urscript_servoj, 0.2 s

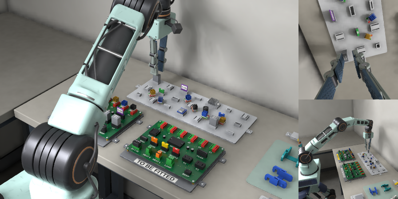R joints -12 54 21 54 -17 76 -64, 635 235 72, -1 0 -100, -100 -5 1, 24. Torso joints 313. Base. Camera -336 -493 749, 66 51 -55, 63 -78 3
servoj([-0.2060, 0.9373, 0.3697, 0.9352, -0.3031, 1.3243, -1.1119])
rq_move(211)
set_torso([0.313])
set_base([0.000, 0.000, 0.0000])

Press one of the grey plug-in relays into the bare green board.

servoj([-0.2251, 0.9720, 0.3659, 0.8737, -0.3091, 1.3373, -1.1114])
